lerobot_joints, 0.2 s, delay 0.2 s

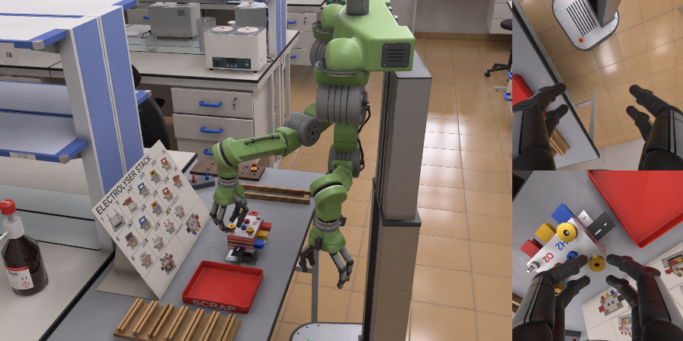R joints -46 -9 72 38 41 -126 50, 403 109 124, 4 -5 -100, 77 64 0, 26, tips 18 -21 147, 18 21 147, -18 21 147, -18 -20 146. L joints 78 -64 53 120 54 -140 -58, 113 348 131, 0 0 -100, -83 56 0, 93, tips 18 54 147, 18 -54 147, -18 -55 146, -18 55 147. Torso joints 828. Base. Camera 180 1517 1076, 8 -88 -48, -100 -8 -4
{"right_j1.pos": -45.7, "right_j2.pos": -9.3, "right_j3.pos": 72.0, "right_j4.pos": 38.0, "right_j5.pos": 40.5, "right_j6.pos": -125.9, "right_j7.pos": 50.0, "right_grip.pos": 21, "right_thumb_x.pos": 18.3, "right_thumb_y.pos": -21.3, "right_thumb_z.pos": 146.8, "right_index_x.pos": 18.4, "right_index_y.pos": 21.1, "right_index_z.pos": 146.7, "right_middle_x.pos": -18.4, "right_middle_y.pos": 20.6, "right_middle_z.pos": 146.9, "right_ring_x.pos": -18.4, "right_ring_y.pos": -19.9, "right_ring_z.pos": 146.3, "left_j1.pos": 77.7, "left_j2.pos": -63.6, "left_j3.pos": 52.5, "left_j4.pos": 119.9, "left_j5.pos": 54.0, "left_j6.pos": -140.0, "left_j7.pos": -57.6, "left_grip.pos": 73, "left_thumb_x.pos": 18.4, "left_thumb_y.pos": 54.2, "left_thumb_z.pos": 146.6, "left_index_x.pos": 18.4, "left_index_y.pos": -54.4, "left_index_z.pos": 146.7, "left_middle_x.pos": -18.4, "left_middle_y.pos": -54.6, "left_middle_z.pos": 146.5, "left_ring_x.pos": -18.4, "left_ring_y.pos": 54.8, "left_ring_z.pos": 146.5, "t1.pos": 828.4, "forward.pos": 0.0, "left.pos": 0.0, "turn_left.pos": 0.0}

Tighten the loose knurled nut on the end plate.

{"right_j1.pos": -45.5, "right_j2.pos": -9.1, "right_j3.pos": 65.9, "right_j4.pos": 47.2, "right_j5.pos": 41.5, "right_j6.pos": -125.8, "right_j7.pos": -1.9, "right_grip.pos": 21, "right_thumb_x.pos": 18.3, "right_thumb_y.pos": -21.3, "right_thumb_z.pos": 146.8, "right_index_x.pos": 18.4, "right_index_y.pos": 21.1, "right_index_z.pos": 146.6, "right_middle_x.pos": -18.4, "right_middle_y.pos": 20.1, "right_middle_z.pos": 146.6, "right_ring_x.pos": -18.4, "right_ring_y.pos": -20.7, "right_ring_z.pos": 146.3, "left_j1.pos": 77.7, "left_j2.pos": -63.6, "left_j3.pos": 52.6, "left_j4.pos": 119.9, "left_j5.pos": 54.0, "left_j6.pos": -140.0, "left_j7.pos": -57.6, "left_grip.pos": 74, "left_thumb_x.pos": 18.4, "left_thumb_y.pos": 54.1, "left_thumb_z.pos": 146.6, "left_index_x.pos": 18.4, "left_index_y.pos": -54.9, "left_index_z.pos": 146.6, "left_middle_x.pos": -18.4, "left_middle_y.pos": -55.1, "left_middle_z.pos": 146.4, "left_ring_x.pos": -18.4, "left_ring_y.pos": 55.5, "left_ring_z.pos": 146.4, "t1.pos": 828.4, "forward.pos": 0.0, "left.pos": 0.0, "turn_left.pos": 0.0}
